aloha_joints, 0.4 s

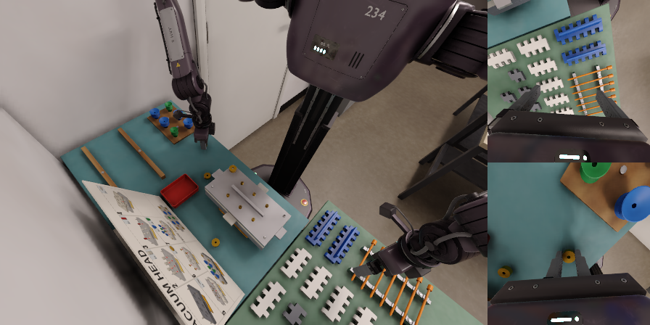R joints 67 74 -122 115 -41 -26 0, 264 -321 22, 0 0 -100, -87 -50 0, 23. L joints 110 68 -131 113 -66 -2 -172, 401 329 182, 0 0 -100, -82 57 0, 110. Torso joints 869. Base. Camera 690 57 740, -51 -23 -83, -53 84 9
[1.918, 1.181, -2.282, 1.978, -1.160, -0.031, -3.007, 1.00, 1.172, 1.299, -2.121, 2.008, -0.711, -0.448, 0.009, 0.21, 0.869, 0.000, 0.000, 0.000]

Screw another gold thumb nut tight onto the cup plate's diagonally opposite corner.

[1.918, 1.180, -2.282, 1.976, -1.159, -0.029, -3.008, 1.00, 1.289, 1.357, -2.012, 2.180, -0.976, -0.437, 0.166, 0.00, 0.869, 0.000, 0.000, 0.000]
